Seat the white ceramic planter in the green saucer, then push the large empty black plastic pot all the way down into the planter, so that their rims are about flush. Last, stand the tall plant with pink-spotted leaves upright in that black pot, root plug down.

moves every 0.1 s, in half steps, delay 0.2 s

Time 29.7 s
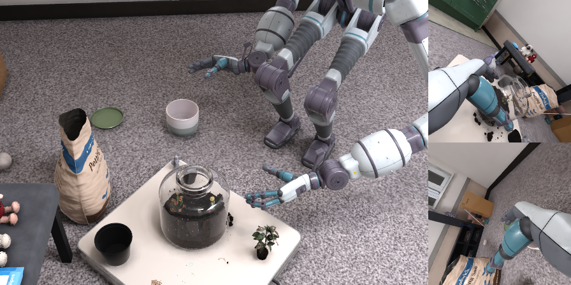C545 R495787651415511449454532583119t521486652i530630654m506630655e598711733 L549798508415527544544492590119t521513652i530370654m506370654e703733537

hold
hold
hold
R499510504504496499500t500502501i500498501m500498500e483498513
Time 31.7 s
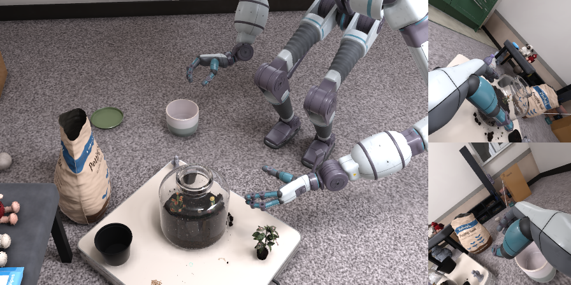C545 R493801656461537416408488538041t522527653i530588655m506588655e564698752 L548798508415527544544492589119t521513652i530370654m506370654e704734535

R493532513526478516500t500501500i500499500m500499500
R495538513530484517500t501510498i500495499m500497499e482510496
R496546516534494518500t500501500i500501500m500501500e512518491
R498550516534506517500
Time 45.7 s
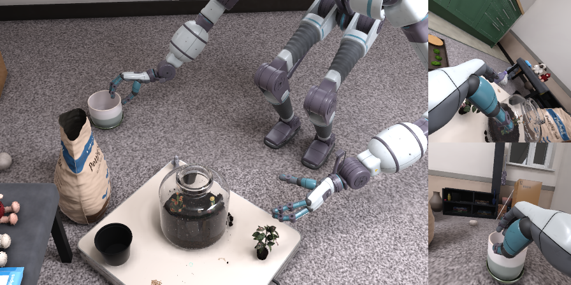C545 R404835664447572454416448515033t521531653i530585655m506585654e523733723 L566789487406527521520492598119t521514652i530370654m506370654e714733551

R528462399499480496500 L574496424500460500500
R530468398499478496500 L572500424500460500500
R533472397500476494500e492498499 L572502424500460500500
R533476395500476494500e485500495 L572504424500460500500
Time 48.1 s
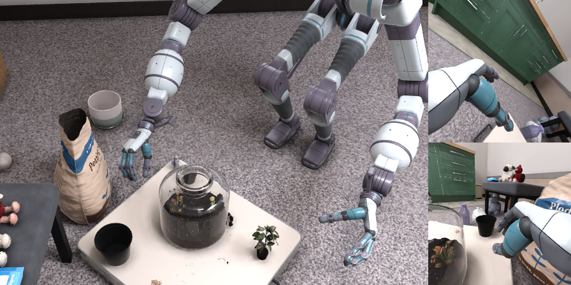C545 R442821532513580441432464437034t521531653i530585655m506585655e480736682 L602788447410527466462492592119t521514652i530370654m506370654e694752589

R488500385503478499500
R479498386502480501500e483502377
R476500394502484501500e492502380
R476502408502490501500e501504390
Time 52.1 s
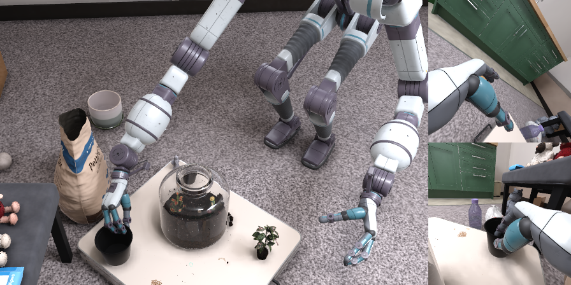C545 R432837487526581447448465422003t522543653i530567655m506567655e486743613 L601788447410527466462492592119t521514652i530370654m506370654e694752589

Rt500505498i500495498m500499499
Rt501508496i500493497m500498498
Rt501509497
Rt501510497i499494498m501496499
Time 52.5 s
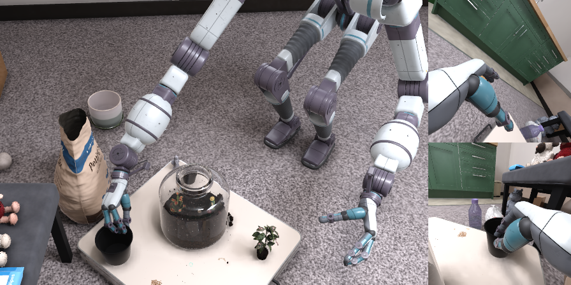C545 R432837487526581447448465422001t521544653i530565655m505566654e486743613 L601788447410527466462492592119t521514652i530370654m506370654e694752589

hold
hold
hold
hold
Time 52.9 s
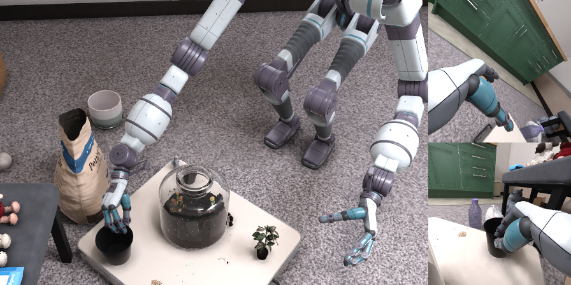C545 R432837487526581447448465422000t521544653i529564655m506565655e486743613 L601788447410527466462492592119t521514652i530370654m506370654e694752589

hold
R500484500
R498466499
R497448501e463488555
R500442500e456482557
R501450503e460482545
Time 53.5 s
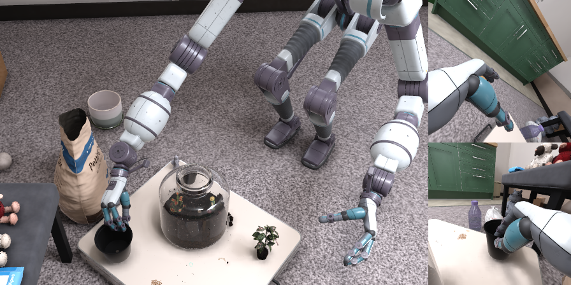C545 R432833487525581447448465422000t521545653i529565655m506564654e484743617 L601788447410527466462492592119t521514652i530370654m506370654e694752589

R502464501e475486529
R502482501e486492514
hold
hold
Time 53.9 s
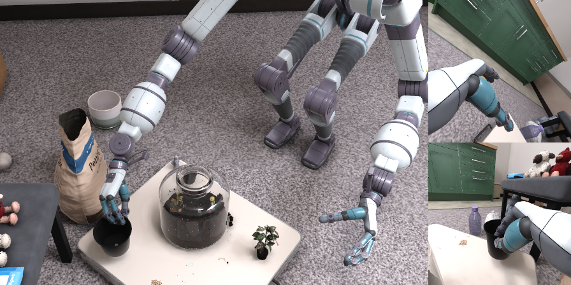C545 R432823487525581447448465422000t521545653i529565655m506564654e476739626 L602788447410527466462492592119t521514652i530370654m506370654e694751589

hold
R505498517
R512496536
R519498564500504500500
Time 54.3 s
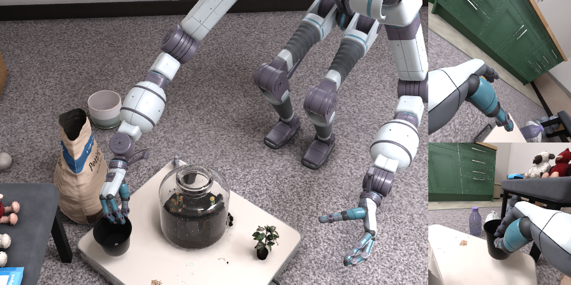C545 R432823488526581447448465422000t521545653i529565655m506564654e475739627 L601788447410527466462492592119t521514652i530370654m506370654e694752589

R528498582498510499500
R533504603498518499500
R535502610496524499500
R533500614497528497500
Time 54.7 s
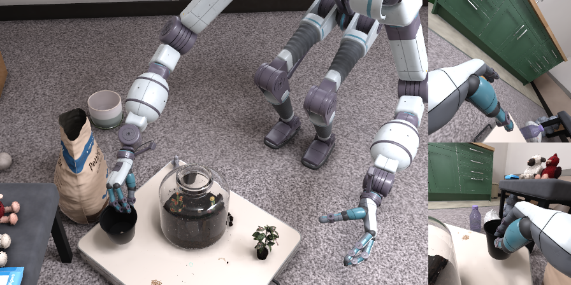C545 R437823502523581446444465425000t521545653i529565655m506564655e474739642 L602788447410527466462492592119t521514652i530370654m506370654e694751589

R533500616495532496500e532500624
R528500616494532498500e553510619
R528504616496532499500e564514612
R520500616496532499500e562506605
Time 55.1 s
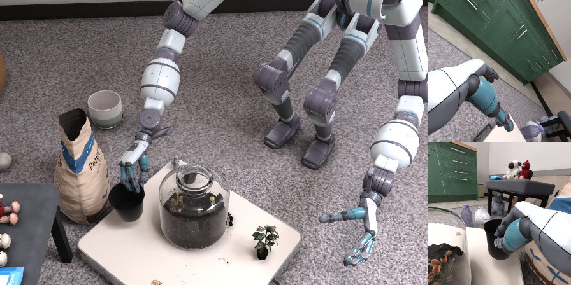C545 R443823525512579440429465439000t521545653i529565655m506564655e475736668 L601788447410527466462492592119t521514652i530370654m506370654e694751589

R519502617496532499500e564502600
R513500617496534499500e564496593
R509500618497534501500
R504498618497532501500
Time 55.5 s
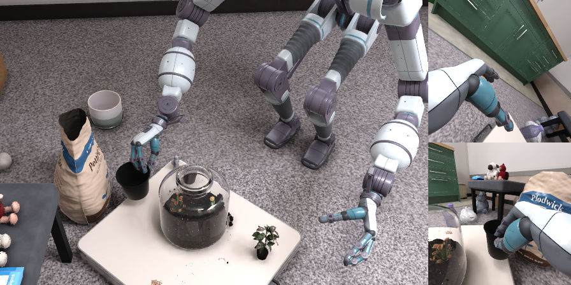C545 R447823549499578438417465456000t521545653i529565655m506564654e487737691 L601788447410527466462492592119t521514652i530370654m506370654e694752589

R498498618497532501500
R490498616497534501500
R487498614497534501500
R478496613499534502500t502509498m500498499
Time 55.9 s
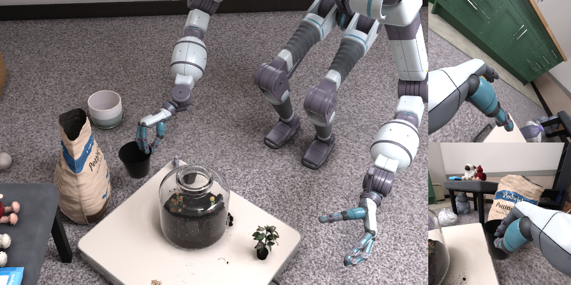C545 R447822573485577438410464477000t521545653i529565655m506564654e497734707 L602788447410527466462492592119t521514652i530370654m506370654e694751589

R470494613499532502500
R461494609499534504500
R455494607501534504500
R450492603501534503500
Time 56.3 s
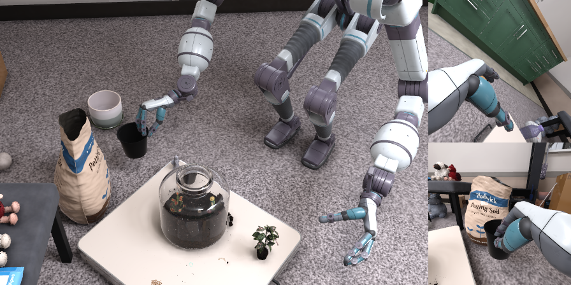C545 R441820596471576442407464498000t522545653i529565655m506565655e505729719 L601788447410527466462492592119t521514652i530370654m506370654e694751589

R443490601501534503500
R437492599503534503500
R434492595503534503500
R430492594503534503500e503492510
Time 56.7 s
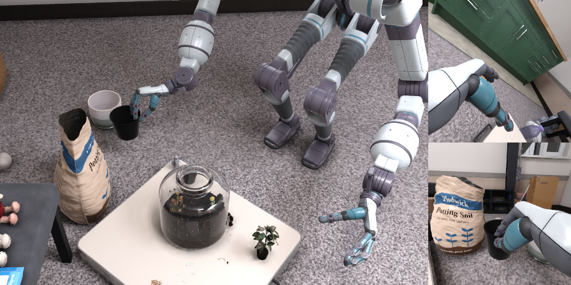C545 R431818617458576450410462519000t522545653i529565655m506565655e510724726 L601788447410527466462492592119t521514652i530370654m506370654e694751589

R429492591503534503500
R427492591504534501500
R429492591504532501500
R428494593504530501500
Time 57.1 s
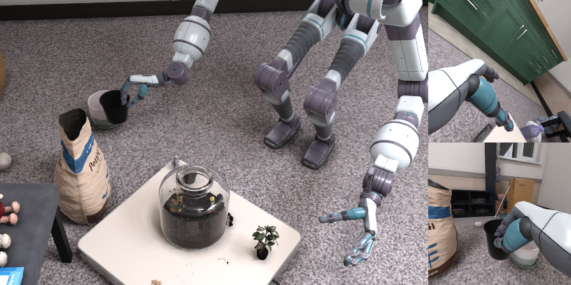C545 R416816636447576462417460538000t522545653i529565655m506565655e511722729 L601788447410527466462492592119t521514652i530370654m506370654e694752589

R432496595504528501500e493494502
R440496589502520501500e490488505
R451498578502514501500e490484509
R465500562e493486508
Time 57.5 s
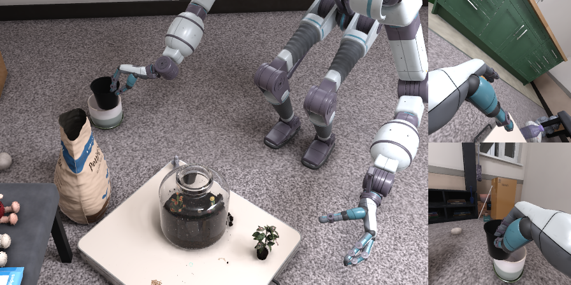C545 R402815655440576474426459553000t522545653i529565655m506565655e510721730 L601788447410527466462492592119t521514652i530370654m506370654e694752589

R477502541e494490504
R488500521e499496502
hold
hold
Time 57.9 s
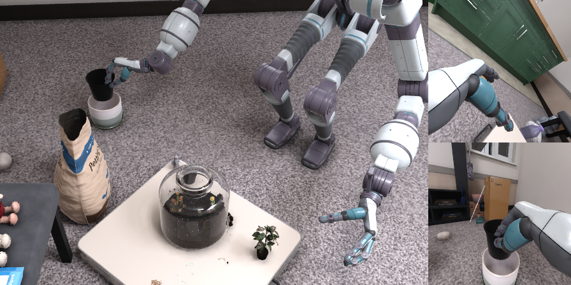C545 R395815666439576477428459556000t522545653i529565655m506565655e508717731 L601788447410527466462492592119t521514652i530370654m506370654e694751589

hold
R501516503
R503534503
R502554505499500497500
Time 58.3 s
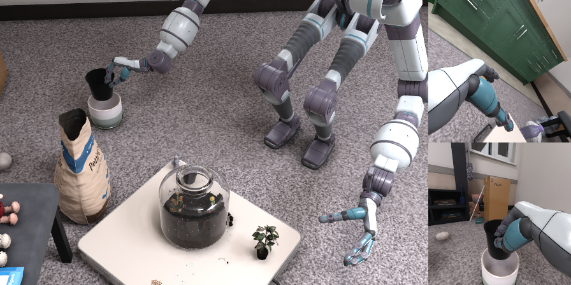C545 R395815667439576477428459556000t522545653i529565655m506565655e508718732 L601788447410527466462492592119t521514652i530370654m506370654e694752589

R501562504498500495500
R498568506495500490500e494524475
R496566505492500487500e489518477
R494552504491500488500
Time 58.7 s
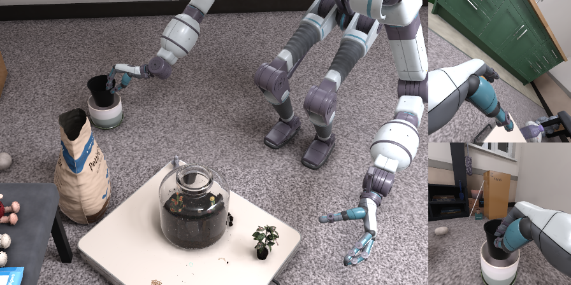C545 R396826667441577476427461557000t522545653i529565655m506565655e510723728 L601788447410527466462492592119t521514652i530370654m506370654e694752589

R499540502495500490500
R499530502497500490500
R498528499496500492500
R499528502496500494500
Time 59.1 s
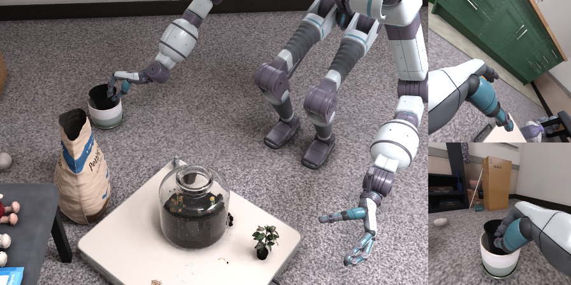C545 R395837668447580473424470558000t522545653i529565655m506565655e508727723 L601788447410527466462492592119t521514652i530370654m506370654e694751589

R500524500498500495500
R500514500
hold
hold
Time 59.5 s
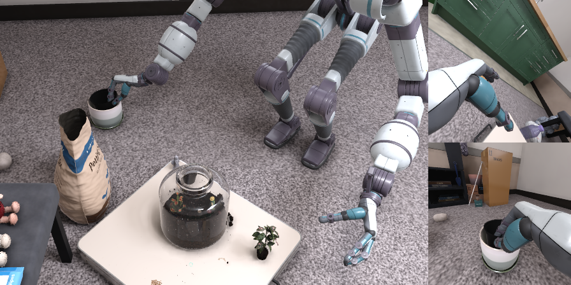C545 R395842668450582471423474559000t522545653i529565655m506565655e508729721 L601788447410527466462492592119t521514652i530370654m506370654e694751589

hold
R503496499t501505499i500497499m500499500
R506492496t499500500i500499500m500499500
R508490494t500499500i500501500m500501500
R508490494
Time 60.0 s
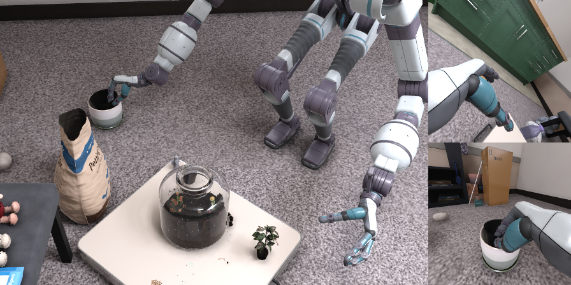C545 R395842668450582471423474559000t522545653i529565655m506565655e508729721 L601788447410527466462492592119t521514652i530370654m506370654e694751589

R505484498t500499500i500501500m500502500
R497478501i500501500
R486482510t500495500i500506500m500505500
R476492515t500492499i500511499m500511499
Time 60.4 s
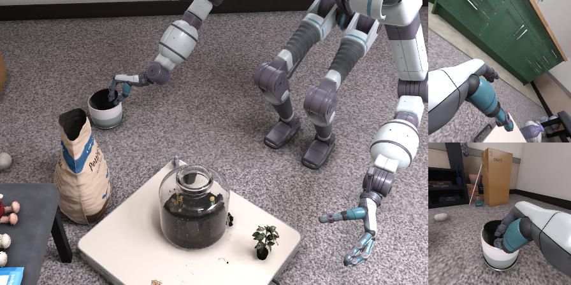C545 R397840667450582471423474559003t521543653i529567655m506566655e508727722 L601788447410527466462492592119t521514652i530370654m506370654e694751589

R475506517t500489500i500513500m500514500
R481516512t500492500i500511500m500511500
R492522506t500496500
R499524502t501500500
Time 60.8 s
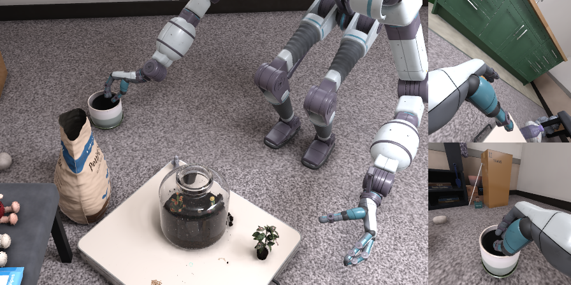C545 R393838669450582471423474559019t521536653i529576655m506576654e506726723 L601788447410527466462492592119t521514652i530370654m506370654e694751589

R501522498t500502500
R500520500
R500512500
hold
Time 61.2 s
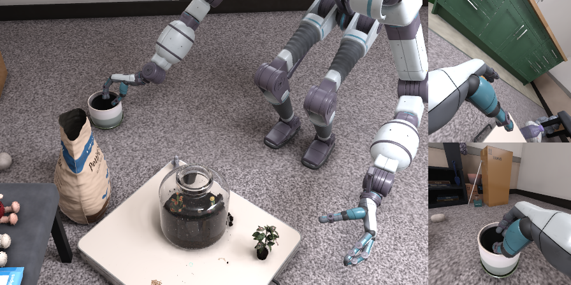C545 R392842670450582471423474559029t521533653i529582655m506582655e506729720 L601788447410527466462492592119t521514652i530370654m506370654e694751589

R500500500
hold
R500498500
R500482500
R498468499e487472523
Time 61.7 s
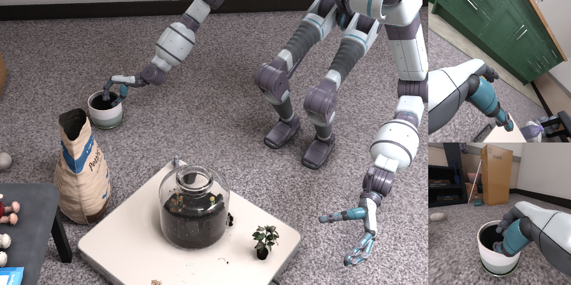C545 R392844670450582471423474559027t521534653i529582655m506582655e507730719 L601788447410527466462492592119t521514652i530370654m506370654e694751589

R498474499e472464520
Re460464511
R500500500e454466503
Re453466500
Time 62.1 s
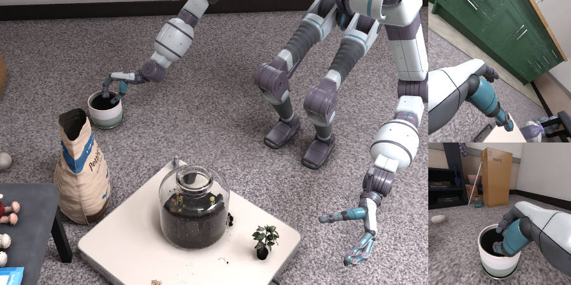C545 R392839670450582471423474559027t521534653i529582655m506582655e504726722 L602788447410527466462492592119t521514652i530370654m506370654e694752589

Re454466498
R503492499t500497500i501502500m500503500e459466502
R508472490t500494500i501506500m500506500e470460513
R520456473499500497500t500491500i500509500m500509500e482460519
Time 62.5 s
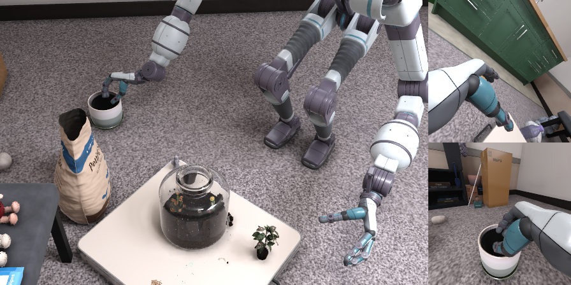C545 R392839670450582471423474559027t521534653i529582655m506582655e495719722 L601788447410527466462492592119t521514652i530370654m506370654e694752589

R540454448t500489500i500511500m500511500
R555460429499498497500t500489500i500511500m500511500
R566466417t500488500i500511500m500512500
R568466416499496497500t500488500i500511500m500511500
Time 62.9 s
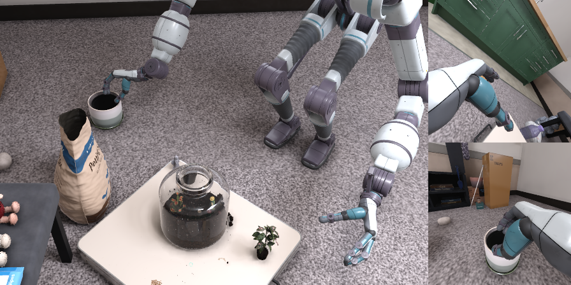C545 R398831663451582470423475559048t521524653i530592655m506592655e491712725 L602788447410527466462492592119t521514652i530370654m506370654e694751589

R573468416499494497500t500488500i500511500m500511500e506504502
R572468418497494497500t500488500i500511500m500511500e504504499
R572468418497494497500t500488500i500511500m500512500e505508498 L500500500
R572466418497494497500t501488500i500512500m500512500
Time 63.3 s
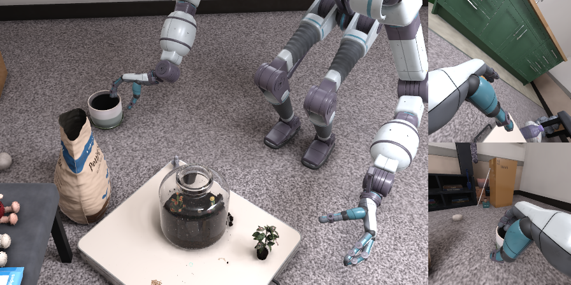C545 R412824646453583469421477557076t521510653i530606655m506606655e492712726 L601788447410527466462492592119t521514652i530370654m506370654e694752589

R574468418497494497500t500489500i500511500m500511500
R574470418497494497500t500491500i500509500m500509500
R575470421497492497500t500495500
R577470421498492495500e512526485
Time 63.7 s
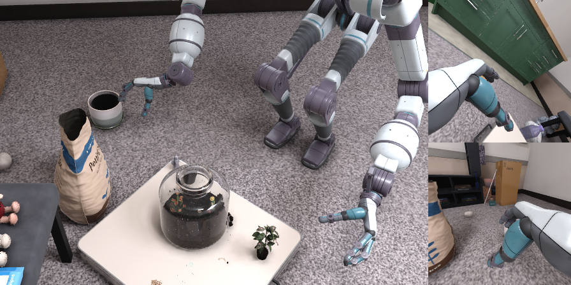C545 R427817629456583466419479554105t521495653i530621655m506620655e494715725 L601788447410527466462492592119t521514652i530370654m506370654e694752589

R577470421498494495500e511530481
R575470423497494497500i500500499e515534476
R578472424497492497500
R578472424497492497500
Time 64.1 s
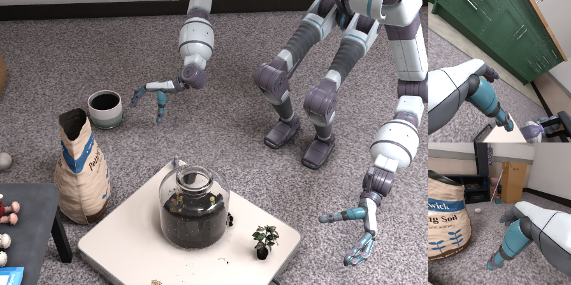C545 R443811613460584463416482551112t521492653i530624655m506624655e497721722 L601788447410527466462492592119t521514652i530370654m506370654e694752589

R580474425498492495500
R581474423499490496500e523544466
R580474425499490497500e522544461
R580476425498490499500e526546458
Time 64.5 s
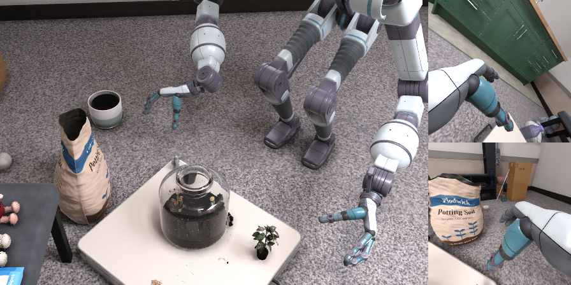C545 R460805597464584460413485547112t521492653i530624654m506624655e503730716 L601788447410527466462492592119t521514652i530370654m506370654e694751589

R582476425499488497500e528546457
R584478426499488497500e529544455
R584478426498486499500
R583482428498486499500
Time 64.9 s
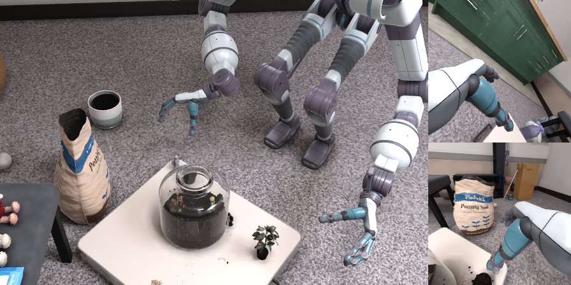C545 R477800581468585457409486540112t521492653i530624654m506624655e508740707 L601788447410527466462492592119t521514652i530370654m506370654e694752589

R583484428498484499500
R584484426498484499500e528538446
R586486427498484499500e527536444
R586488427498482499500e527534444
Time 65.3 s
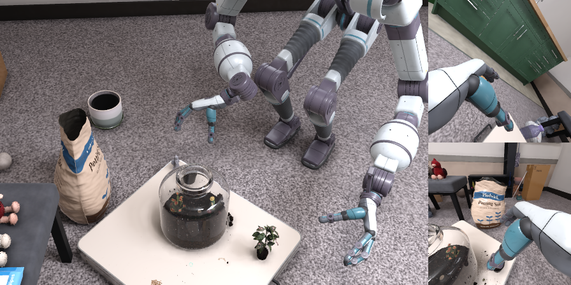C545 R494796566473584454406487531112t521492653i530624654m506624655e515749697 L601788447410527466462492592119t521514652i530370654m506370654e694751589

R586492427500482500500e513528439
R586496427500480500500e475520423
R584500426497480501500e442510407
R584506426497480501500e433506397
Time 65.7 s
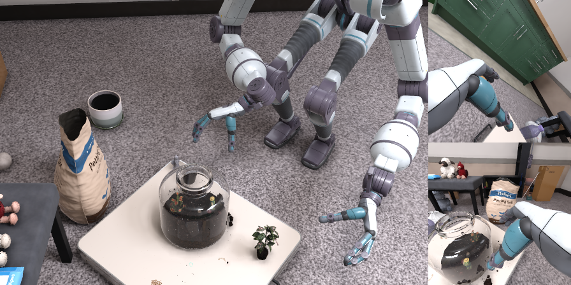C545 R512794551478584451403486520112t521492653i530624654m506624655e520756685 L601788447410527466462492592119t521514652i530370654m506370654e694752589

R582510425500480500500e452506398
R582516425500478500500e471506403
R578526424500478500500e491508412
R575534423500478500500e499508415
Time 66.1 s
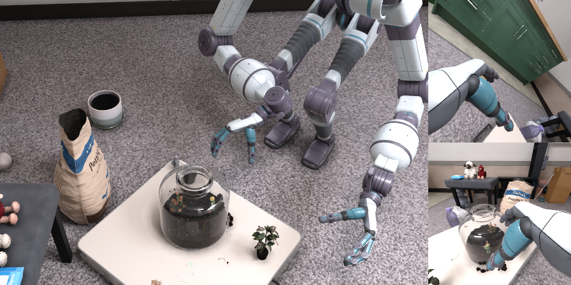C545 R530795535483583447401484506112t521492653i530624654m506624655e510758665 L601788447410527466462492592119t521514652i530370654m506370654e694752589

R566546422498480499500e509508422
R557554423498480499500e518508432
R549566424500482500500e526508439
R535570426500486500500e527506444
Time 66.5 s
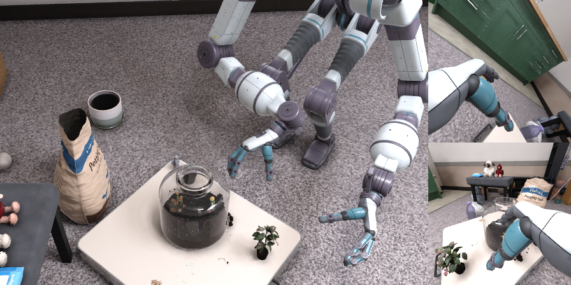C545 R545803519490582444402483492112t521492653i530624654m506624655e510760647 L601788447410527466462492592119t521514652i530370654m506370654e694752589

R521570435499490497500e525504449
R510560448499494497500e519502458
R503544463
R501526475
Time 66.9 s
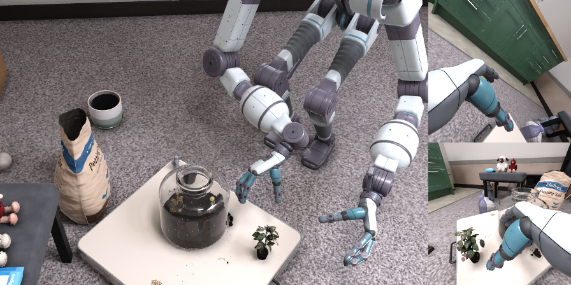C545 R552816505495582444403482484112t521492653i530624654m506624655e516761634 L601788447410527466462492592119t521514652i530370654m506370654e694752589

R498512489
hold
hold
R498500499
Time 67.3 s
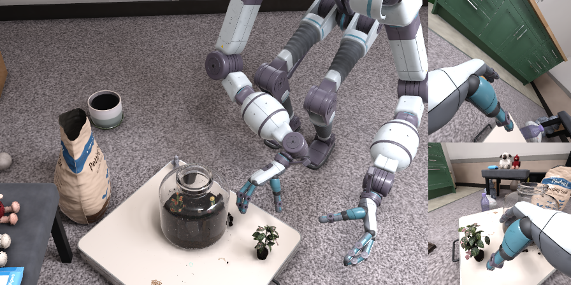C545 R552821500495582443403483483112t521492653i530624654m506624655e519762629 L601788447410527466462492592119t521514652i530370654m506370654e694752589

R500502494
R502504484
R504508470
R507512456
R508514448
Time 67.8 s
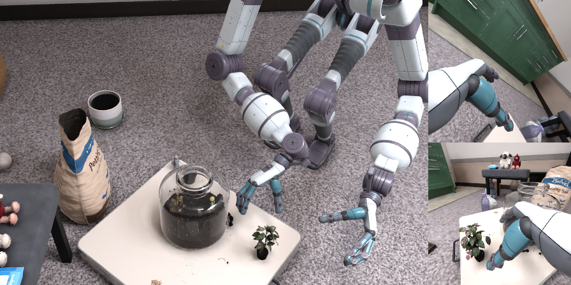C545 R552821499495582443403483483112t521492653i530624654m506624655e519762628 L601788447410527466462492592119t521514652i530370654m506370654e694752589

R507512450e519496452
R506512453e516494455
R505510455e517494457
R507510458t500503500i500496500m500498499e520494462
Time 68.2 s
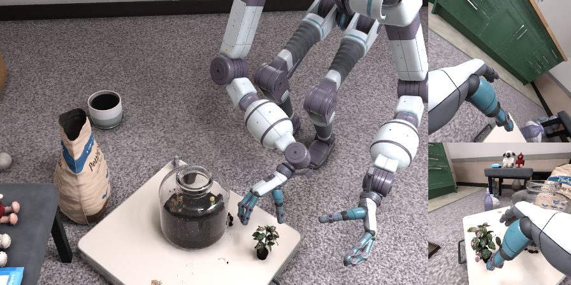C545 R554824489495582443403483483112t521492653i530624654m506624655e524761620 L601788447410527466462492592119t521514652i530370654m506370654e694752589

R504508465t500505500i500495501m500496500e515496469
R504506476m500496500e510496478
R501502490t500502500i500497500m500499500
R501500496i500501500m500499500
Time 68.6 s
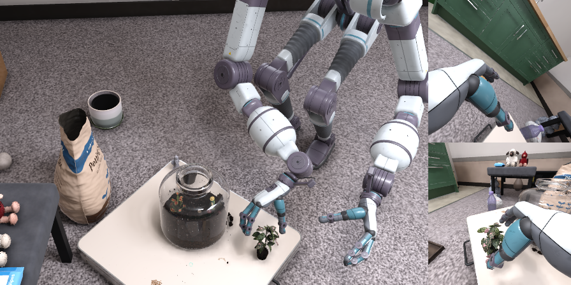C545 R555826481495582443403483483107t522495653i530621654m506622654e527760612 L601788447410527466462492592119t521514652i530370654m506370654e694752589

Rt500502500i500501500
Rt500501500i500501500m500498500
Rt500502500i500497500m500498500
Rt500504500i500493500m500494500
Rt500508500i500491500m500492500
Rt500510500i500490500m500489500
